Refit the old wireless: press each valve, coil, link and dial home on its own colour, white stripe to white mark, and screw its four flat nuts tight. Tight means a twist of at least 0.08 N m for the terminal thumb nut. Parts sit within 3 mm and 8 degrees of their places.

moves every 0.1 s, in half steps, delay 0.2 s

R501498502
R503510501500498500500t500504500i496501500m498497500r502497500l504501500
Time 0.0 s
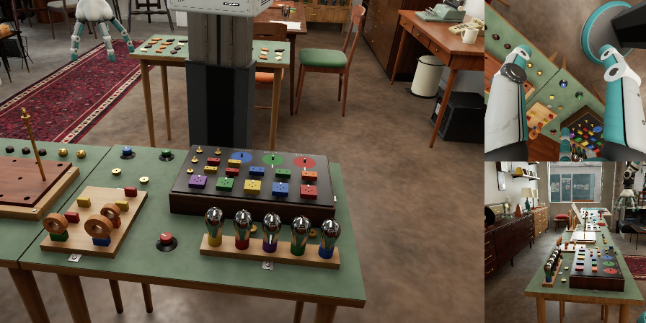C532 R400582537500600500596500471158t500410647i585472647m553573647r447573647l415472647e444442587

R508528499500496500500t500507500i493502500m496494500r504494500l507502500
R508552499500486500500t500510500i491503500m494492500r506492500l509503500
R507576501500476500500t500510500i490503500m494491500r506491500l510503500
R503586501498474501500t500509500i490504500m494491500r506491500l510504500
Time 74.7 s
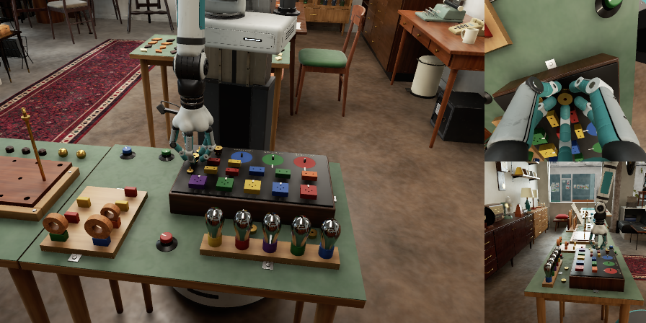C532 R476635474500600500592500539033t500476647i523492647m514520647r486520647l477493646e480475502

hold
hold
Rt500501500m500499500
R499498503499504498500t500504500i496501500m498496500r503496500l503501501
R499498503499510498500t500508500i493502500m496494500r505494500l506502501
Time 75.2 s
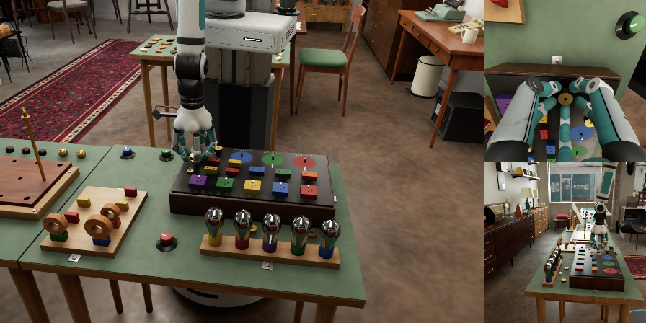C532 R475635474500600500585500553033t500476647i523492647m514520647r486520647l477493646e480475502

R499498503500526500500t500506500i490503500m495494500r506491500l509503500
R499498503500546500500t500506500i495502500r504495500l506502500
R499500503498572501500t500501499i499501499m499499499r500499499l506502499
R499500503498594501500t500508496i490504494m494492495r506491494l509503495
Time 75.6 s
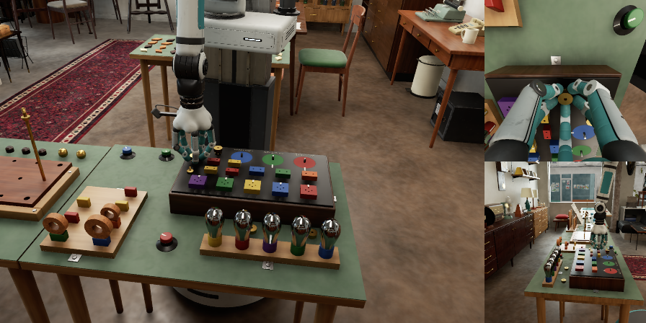C532 R475635474500600500591500541022t500481648i518494648m511515648r489515648l482494647e480474502

R499500503500604500500t500514492i481506488m488484488r512483488l518505489
R499500503500604500500t500519489i474508483m484479483r516478483l524507483
R499498503500604500500i475508484l523507484
R499498503499604498500m485480485r514479484
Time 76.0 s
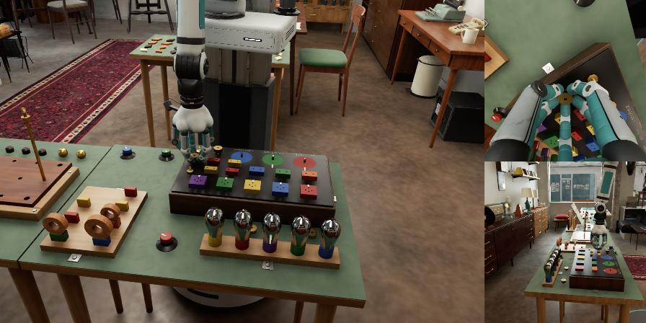C532 R475635474500600500596500473019t500482647i517494647m511514647r490514647l484495647e480475502

R499498503499606498500l522507485
R499498503500606500500i476509484
R501498502500604500500
R501498502500604500500
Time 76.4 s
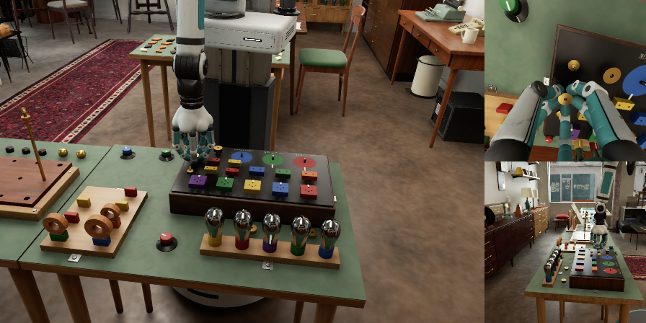C532 R475635474500600500549500413019t500483647i517494647m510514646r490514647l484495646e480475502

R499498503500604500500
R499498503500604500500
R499498503499606498500
R499498503499606498500
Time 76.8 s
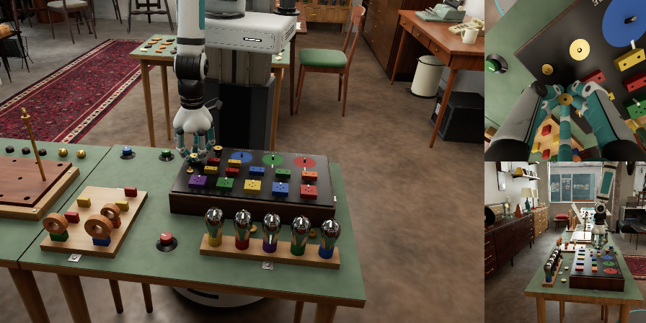C532 R475635474500600500473500404019t500483647i517494647m510514646r490514647l484495647e480475502

R499498503500604500500m487479485r516480484
R499498503500604500500
R499498503498606501500
R498498501498606501500
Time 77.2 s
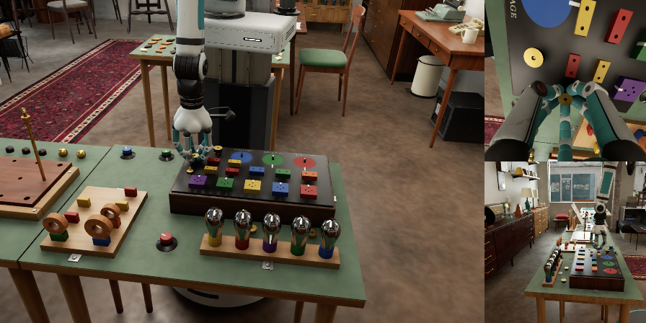C532 R475635474500600500413500451019t500483647i517494647m510514646r490514647l484495646e480475502

R498498501500604500500
R498498501500604500500
R498498501500604500500
R498498501500604500500
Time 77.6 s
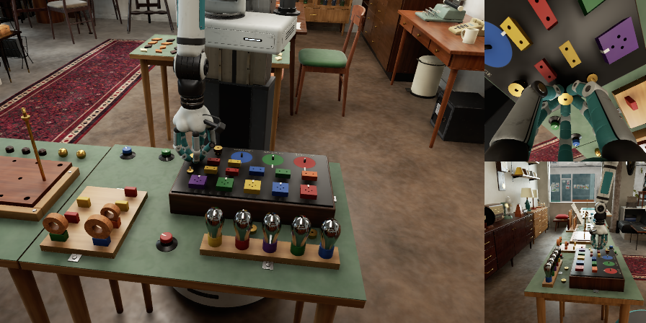C532 R476635474500600500404500527019t500483647i517494647m511514646r491514647l484495646e480475502

R499498503498606501500
R499498503498606501500
R499498503499602498500
R499498503499570498500
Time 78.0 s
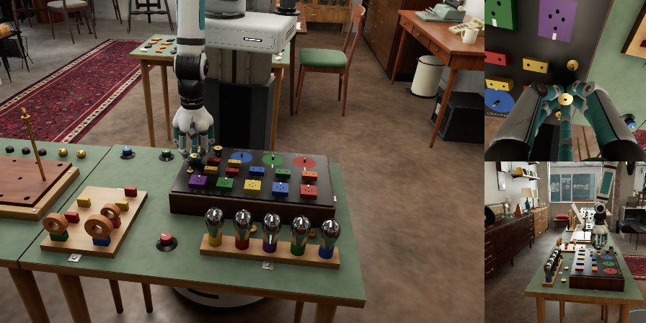C532 R476635474499600500451500587019t500483647i517494647m511514647r491514647l484495646e480475502

R499498503500528500500
hold
hold
R499498503500498500500t500515491i479507487m488482487r512482487l519505488
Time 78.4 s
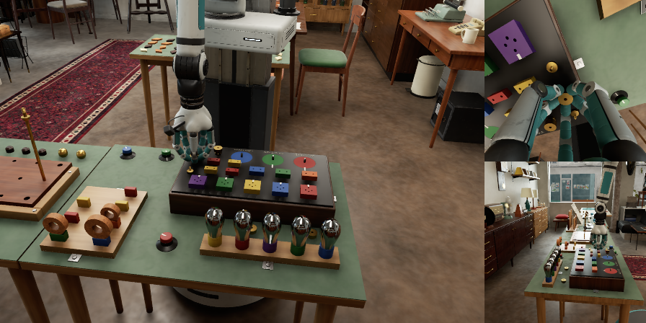C532 R476635474500600500490500600019t500483647i517494647m511514647r491514647l484495646e480475502

R499498503500496500500t500506497i491503496m495492496r506492496l508502496
R499498503500494500500t500499500i500500501m500500501r501500500l500501500
R499498503500492500500i501500500m500501500r500501500l499500500
R498498501500480500500m501500499
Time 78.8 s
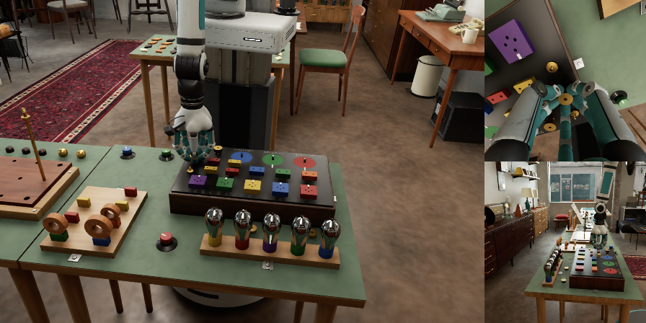C532 R476635474500600500488500599020t500482647i517494647m511514647r490514647l483495647e480475502

R498500501500462500500t500500499i500500499m501500499r500501499l500500499
R499500503500434500500t500498499i502499499m502501499r499502499l498500499
R499498503500410500500t500494499i505498499m504504499r496505499l494498499
R499498503500398500500t500494500i505498499m503505499r496505499
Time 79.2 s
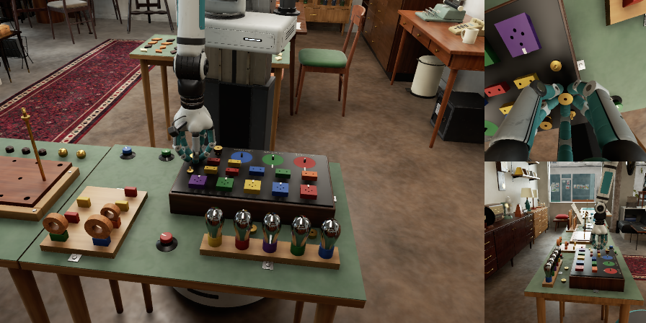C532 R476635474500600500467500594023t500481647i519494647m512516647r489516647l482494647e480475502

R499498503499396498500t500497500i503499500m502503500r497503500
R499498503499396498500m500501501l499499501
R496498502500396500500
R498498501500396500500
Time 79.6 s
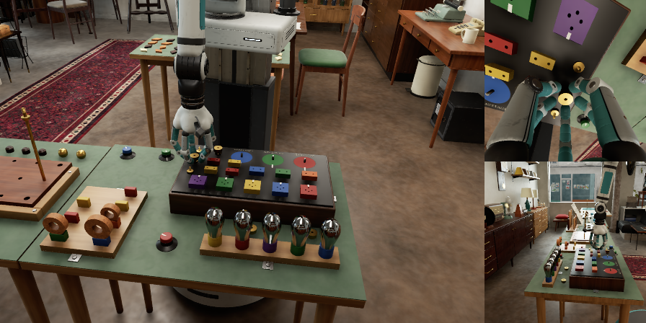C532 R476635474500600500411500546034t500475646i523492646m515520646r485520646l476492646e480475502

R499498503500396500500
R499498503500396500500
R499500503500396500500
R499500503500396500500
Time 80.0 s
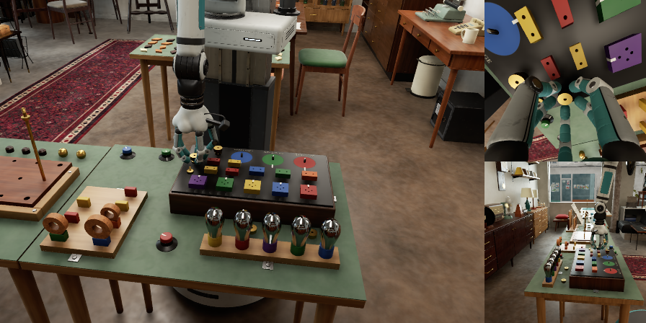C532 R475635474500600500405500470033t500476646i523492646m515520647r485520647l477492647e480475502

R499498503500396500500
R499498503500396500500
R499498503500396500500
R499498503500396500500
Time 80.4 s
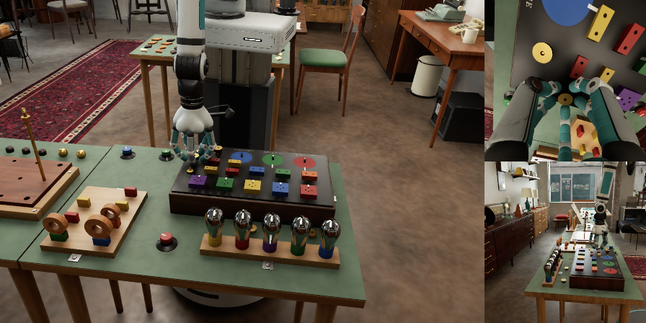C532 R476635474500600500453500412033t500476646i523492646m515519647r485520647l477492647e480475502

R498498501500396500500
R498498501500396500500
R499498503500396500500
R499498503500396500500
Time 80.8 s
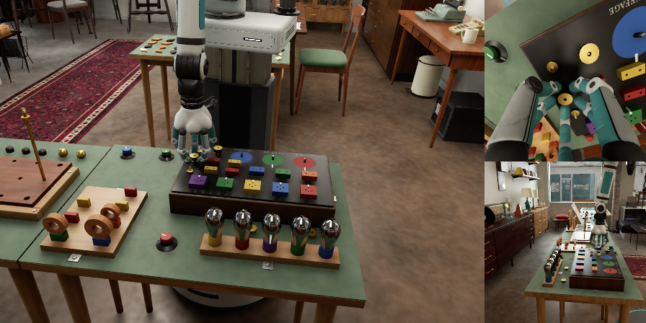C532 R475635474500600500529500404033t500476646i523492646m515519647r485520647l477492647e480475502

R499498503500396500500
R499500503500396500500
R499500503500396500500
R499498503500396500500
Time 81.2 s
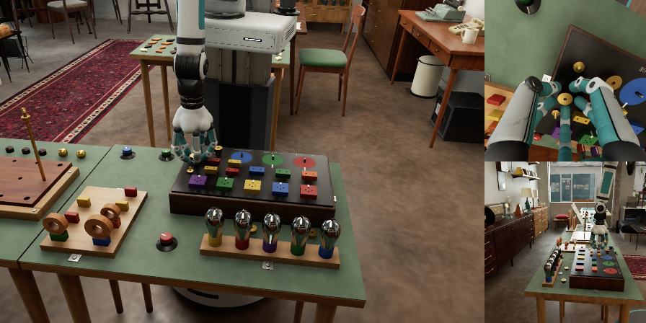C532 R476635474500600500588500453033t500476646i523492646m515519647r485520647l477492647e480475502

R499498503500396500500
R499498503500396500500
R498498501500396500500
R498498501500396500500
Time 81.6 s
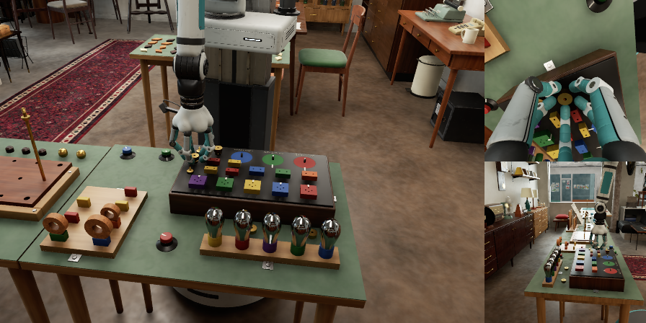C532 R476635474500600500596500528033t500476646i523492646m515519647r485520647l477492647e480475502

R499498503500404500500
R499498503500440500500
R499498503500478500500
hold
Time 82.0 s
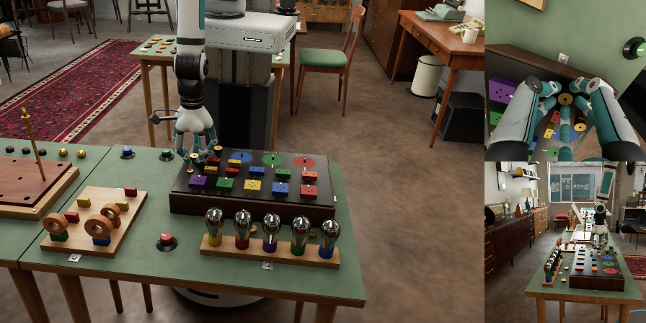C532 R476635474500600500554500584033t500476646i523492646m515519647r485520647l477492647e480475502

hold
R499498503497504499500t500503500i497501500m497497500r502497500l504502500
R499498503497510499500t500506500i494502500m495494500r504494500l507503500
R499500503500528500500t500509501i491503500m493491500r506492500l510504500
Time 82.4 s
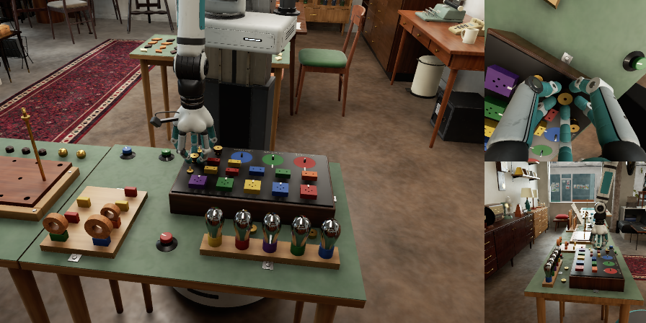C532 R476635474500600500550500586033t500476646i523492646m515519647r485520647l477492647e480475502

R498500501500546500500t500505501i495502500m496495500r503496500l506502500
R499498503500572500500t500499500i495502500m499499499r503495500l501500499
R499500503500594500500t500505497i494502496m494493495r504494496l508502495
R499500503500604500500t500512493i485505491m489485489r509487491l518505490
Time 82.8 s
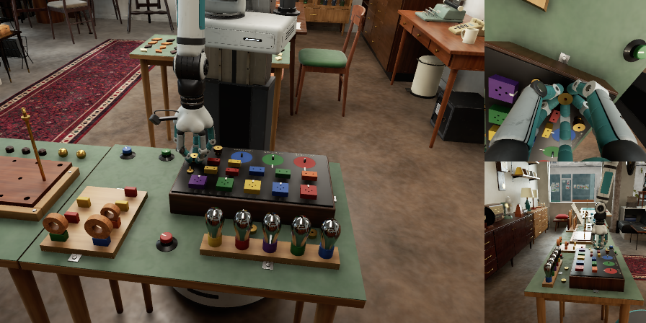C532 R475635474500600500571500570022t500481648i518494648m511515649r489516648l482495648e480474502

R498500501500604500500t500518490i478508485m484479484r514481485l525507484
R499498503500604500500t500518489i477508484m484479483r514480484l526507483
R499498503499606498500t500517490l525507484
R499498503499606498500i478508485
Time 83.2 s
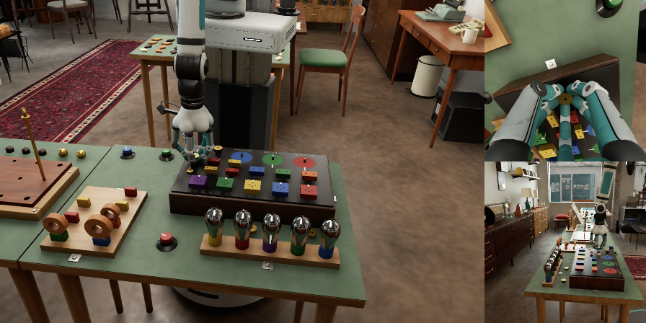C532 R476635474500600500600500501019t500482646i517494646m511514647r490514647l483495647e480475502

R499496503500604500500
R499498503500604500500
R499498503500606500500
R499496503500606500500
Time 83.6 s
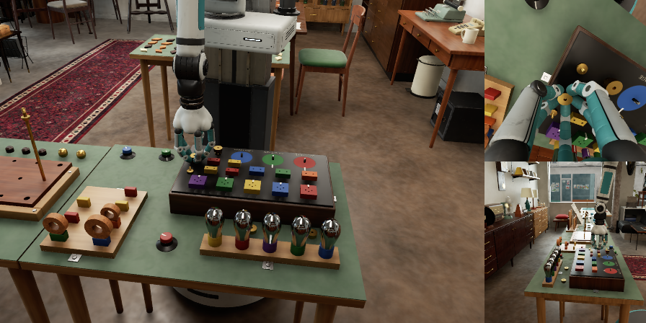C532 R476636474500600500572500430018t500482646i516494646m510514647r490514646l483495647e480475502

R499498503500604500500
R499498503500604500500
R499496503499606498500
R499498503499606498500m484480484r513480485l526506484
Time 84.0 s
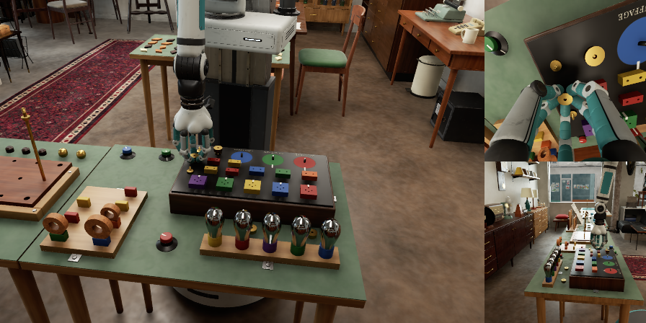C532 R475636474500600500501500400018t500483646i516494646m510514647r490514646l483496647e480475502

R499498503500604500500
R499496503500604500500
R499498503500606500500
R499498503500606500500
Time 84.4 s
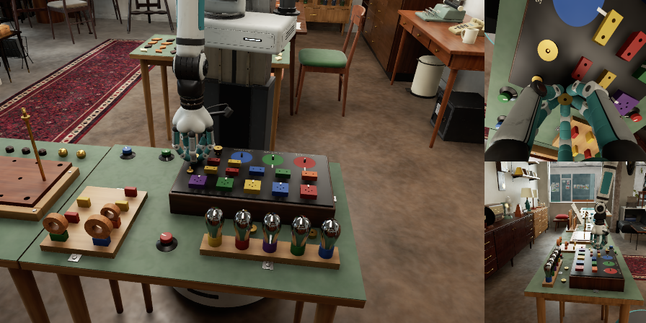C532 R475636474500600500430500428018t500483646i516494646m510514647r490514646l483495647e480475502

R499496503498604501500
R499498503498604501500
R499498503499604498500
R499496503499604498500
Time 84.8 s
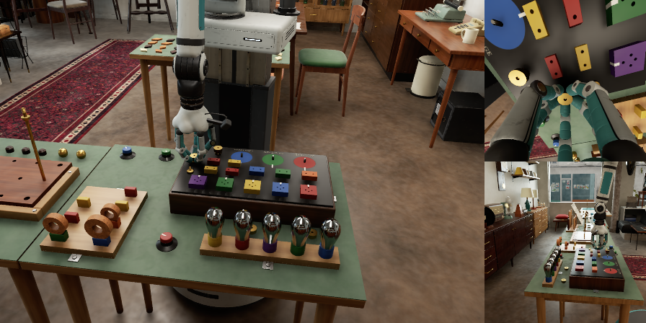C532 R475636474500600500400500499019t500483646i516494646m511513647r490514646l483495647e480475502

R498496501500588500500i478510485m481482484r511479485l525503484
R498496501500566500500i480514485m478484484r508478485l525499484
R498496501498538501500i482517486m477485484r505476486l526495485
Ri483519486m475487484r503475486l527492485
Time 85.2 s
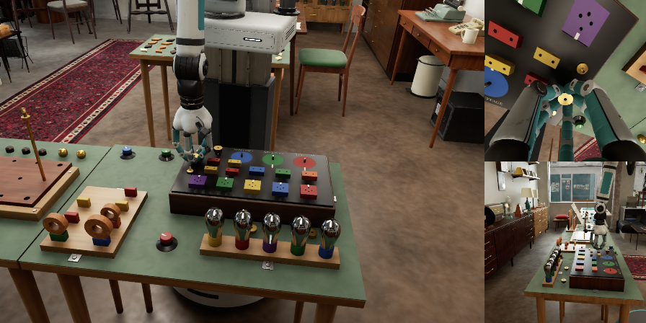C532 R476636474500600500422500563019t500483646i514488645m515510646r495516646l483501646e480475502

Ri483520486m474488484r502474486l527489485
R498496501500502500500i484521486m474489485r501474486l528488485
Ri484522486m473489485r500473486l528487485
Rt500514493i486517489m478490488r502478489l524490488
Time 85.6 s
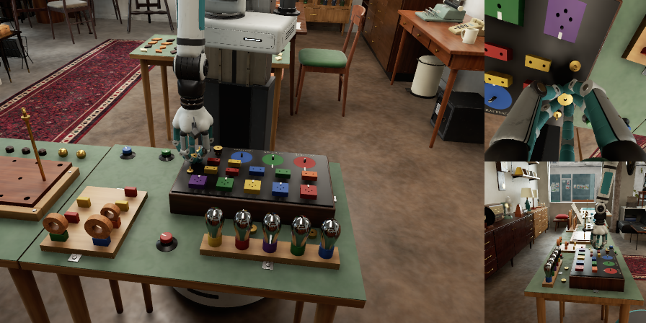C532 R475636474500600500429500570018t500482646i514490646m514509646r495516646l483501646e480475502

R499496503500504500500t500505497i494505496m493496496r501492496l509498496
Rt500499500i500499500m501500500r501500500l500500499
Rm500501500r500501500
R499494503i501500500m500501500r499500500l500499500
R499480503500500500500t500500499m500501500r498500500l500498500
R497464508500496500500t500498499i503500499m501503499r498501499l498498499
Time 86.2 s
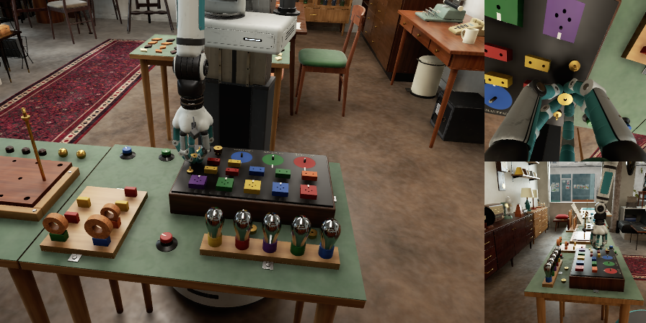C532 R475635474500600500430500571023t500480647i515488646m517510647r496519646l481502646e480475502

R483460525500484500500t500493499i507500499m502508499r494504499l494495499
R469466544500472500500t500490500i511501500m503512499r491506500l491493500
R466482552500464500500t500493500i510502501m501511500r491505501l492492501
R465498550500458500500t500496501m500507501r493503501
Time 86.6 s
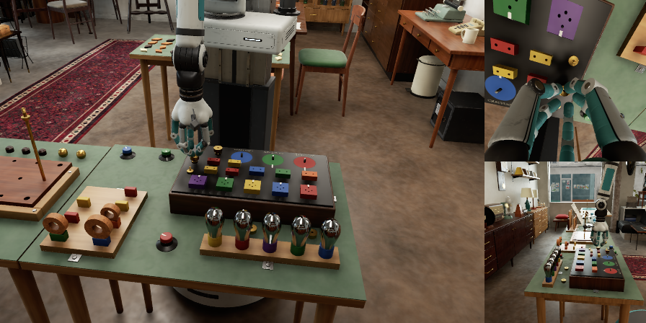C532 R473629477500600500424500565029t500477646i519488645m517514646r492520645l478499645e478468509

R467508549500456500500r496501501l498496501
R468510547500456500500i502501501
R470512546500458500500
R472514545500458500500
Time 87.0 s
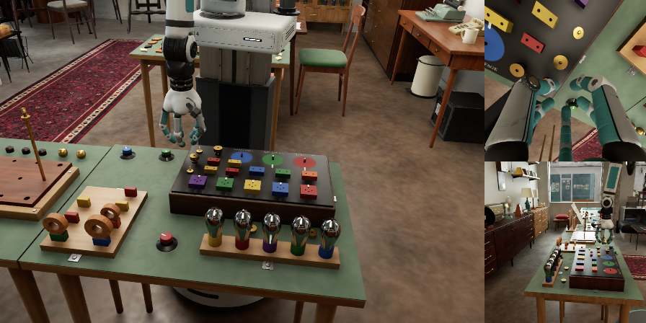C532 R466629488500600500408500539042t500471647i527490646m518523647r484524646l472492647e472467511

R471516543500460500500
R471516543501460502500
R469524544501460502500
R470532546500462500500
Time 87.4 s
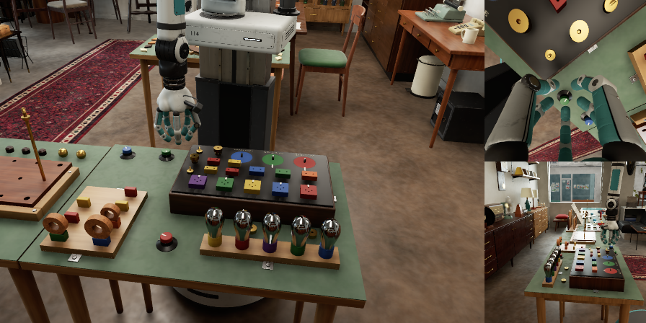C532 R460632497500600500400500509042t500471647i528491647m518523647r484524647l472491647e465469512

R475534537500474500500
R485532522500488500500
R493518510
hold
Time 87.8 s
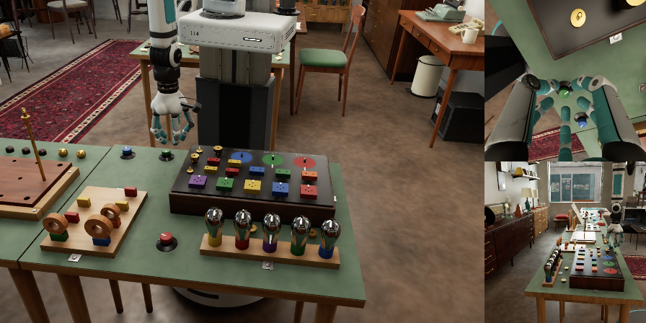C532 R454639505500600500401500486042t500471647i528491647m518523647r484524647l472491647e456476510

hold
R501500502
hold
hold
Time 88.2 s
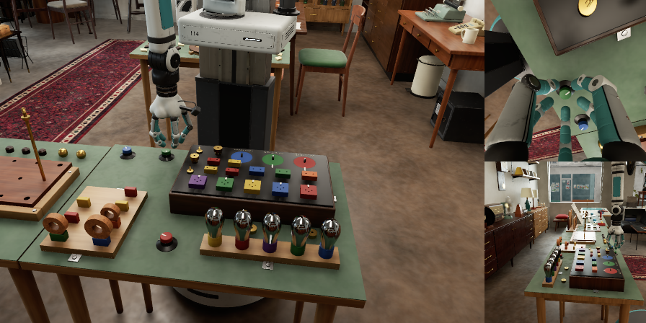C532 R454641506500600500401500485042t500471647i528491647m518523647r484524647l472491647e456476509

R490510507
R479522511
R475532513
R479536511
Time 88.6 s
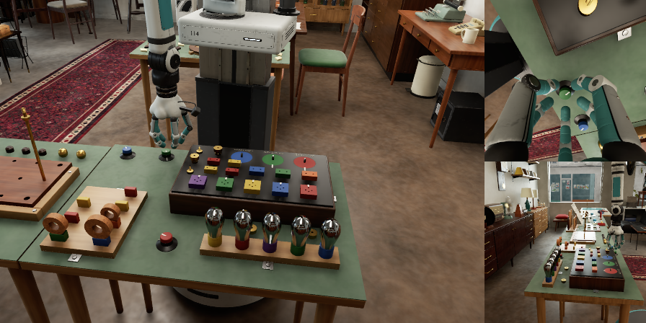C532 R452643506500600500401500485042t500471647i528491647m518523647r484524647l472491647e453479508

R488534507
R498526505
R501514502
hold
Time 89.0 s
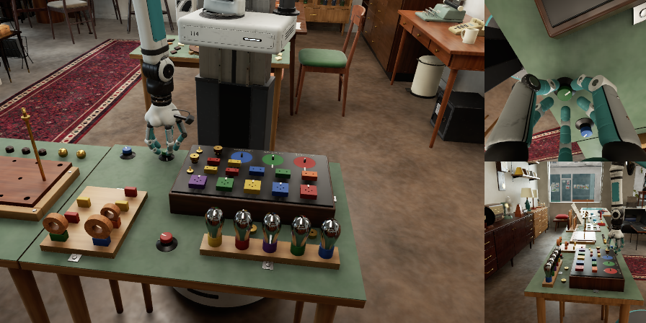C532 R449650508500600500401500485042t500471647i528491647m518523647r484524647l472491647e447486506

hold
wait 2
Rt500502500i498501500m498499500r501498500l502501500
R499498503500502500500t500506500i495502500m496496500r503495500l505502500
R499498503500500500500t500509500i492503500m494493500r505493500l509503500
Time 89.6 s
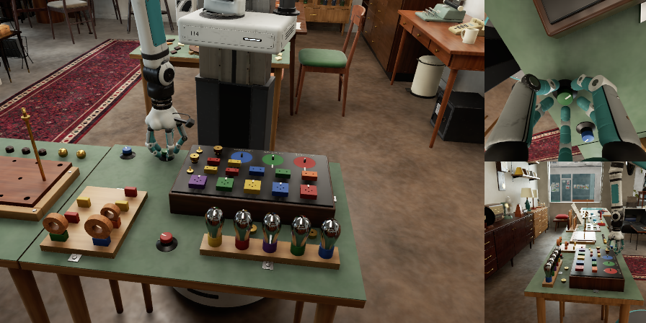C532 R449651508500600500401500485042t500471647i528491647m517523647r484524647l472491647e447487506

Rt500511500i489503500m493491500r506491500l511503500
R501500502500498500500t500511500i488504500m493490500r507490500l512503500
Rt500504498i494502497m497495497r503495497l506502497
Rt500510493i486505491m491487490r509487490l515505490
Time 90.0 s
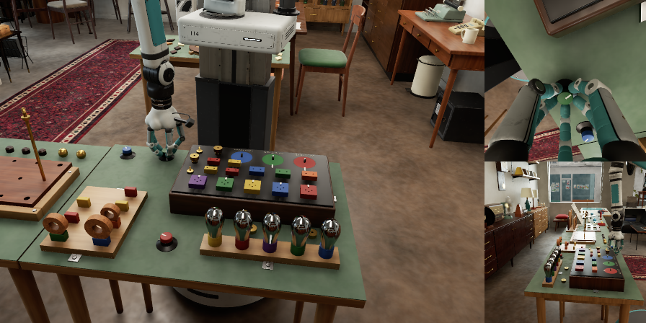C532 R449651508500600500401500485023t500481648i519494648m512516648r488516648l481494648e447487506

Rt500518487i477508482m485479481r515479481l524508481
Rt500520487i473509480m483477480r517477480l527509480
R501494502i474509482r516478482l526509482
R501478502
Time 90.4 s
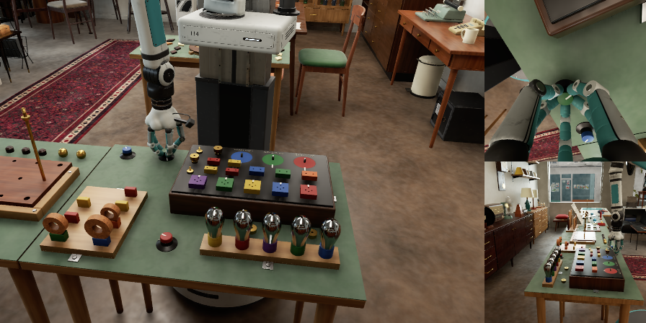C532 R449652508500600500401500485020t500482646i517494646m511515646r490515645l483495646e447487506

R501460502l526508482
R508438499500502500500
R520424496
R536428488500504500500
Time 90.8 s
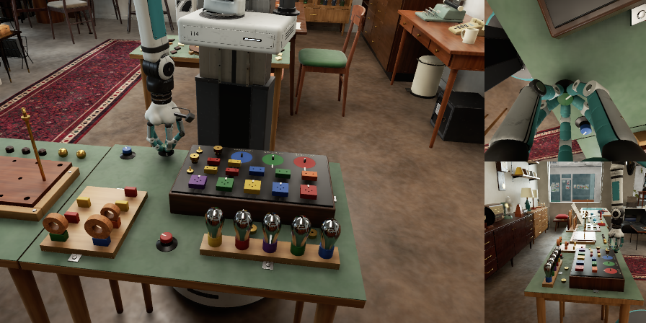C532 R450643508500600500401500485020t500482646i517494646m511515646r490515645l483495646e451479510

R551440482500506500500
R555454471500508500500
R560464463500510500500
R577470457500512500500
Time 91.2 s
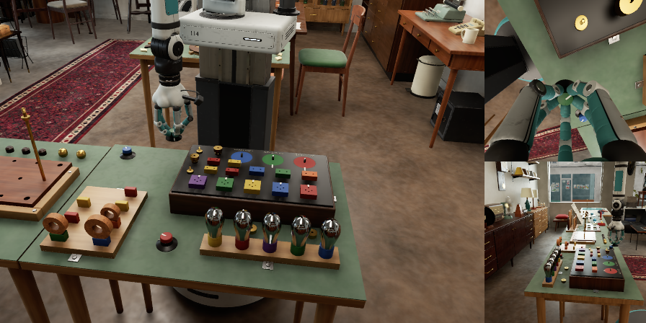C532 R460630503500600500401500489020t500482646i517494646m511515646r490515645l483495646e465467515

R598474459500514500500
R611478469500516500500
R613484479500518500500
R604488483499516498500
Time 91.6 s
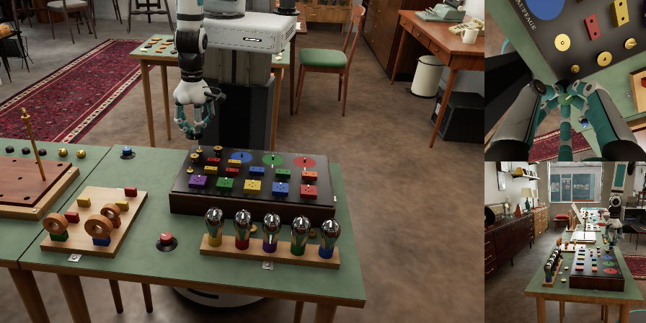C532 R479625495499600500400499499020t500482646i517494646m511515646r490515645l483495646e483462515

R594492481499514498500
R597492473499516498500
R606490467499518498500
R607492466499516498500i475509482m482479481r515477482
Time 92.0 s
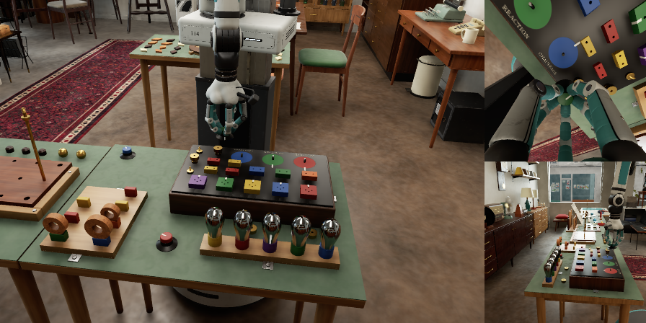C532 R501623490499600500401499511020t500482646i517494646m511515646r490515645l483495646e498462516

R602498469501512497500
R586504473501508497500
R570510476499504498500
R547518484499502498500
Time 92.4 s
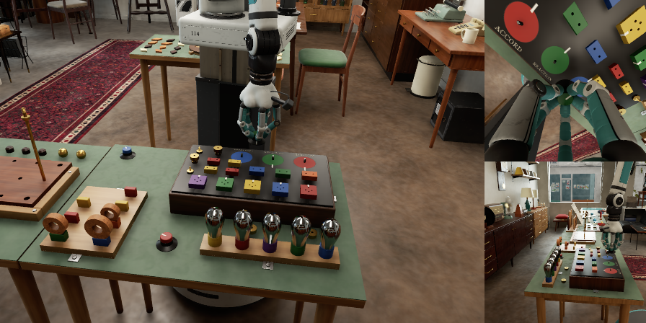C532 R523622482499600501402499520020t500482646i517494646m511515646r489515645l483494646e511464516

R527520492
R512512497
R503504501
hold
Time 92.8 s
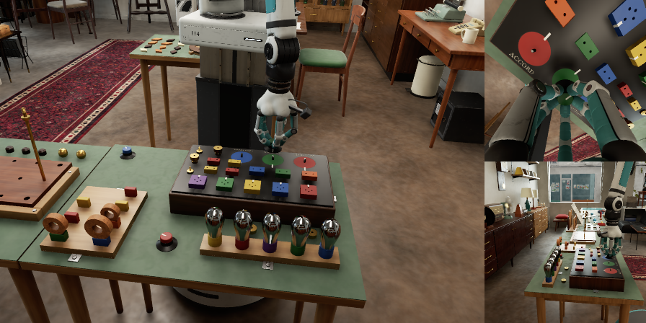C532 R531626480499600500402499521020t500482646i517494646m511515646r489515645l483494646e516468513

hold
R497510499499504498500
R499524498497508497500
R499528498
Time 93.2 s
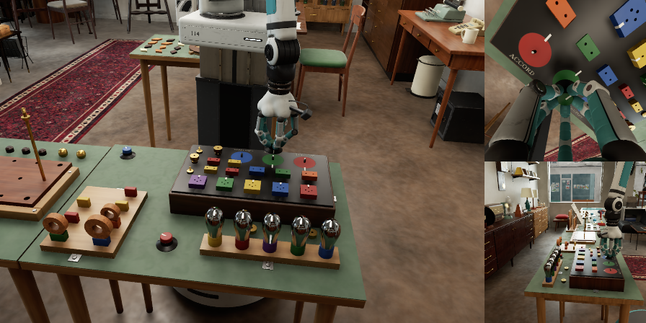C532 R531627480500600500402500522020t500482646i517494646m511515646r489515645l483494646e516469512

R498522501
hold
R499502503
hold
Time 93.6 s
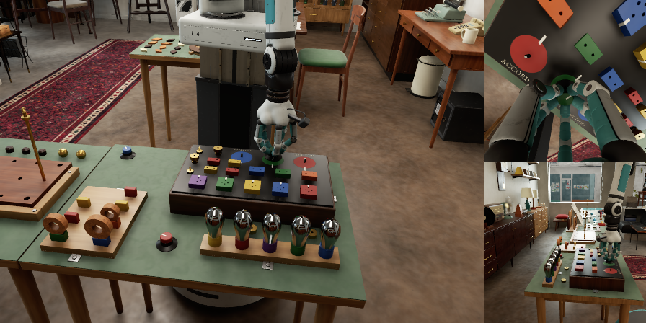C532 R531632479501600499403501524020t500482646i517494646m511515646r489515645l483494646e517473509

hold
R498502501
R499506503
R499512503
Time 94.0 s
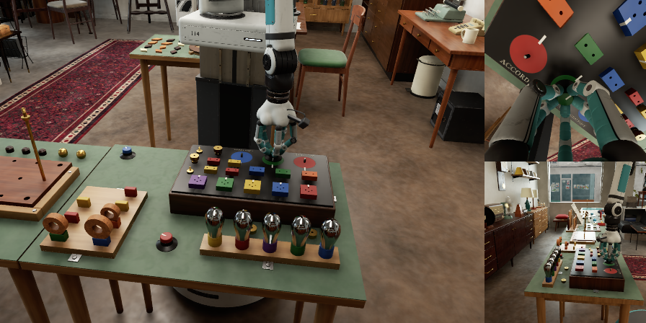C532 R531633479501600499403501524020t500482646i517494646m511515646r489515645l483494646e517473508

R499516503
R499516503i475508483m483478482r516478482l525508483
R499524503
R499526503i475508482m484477482l526508482
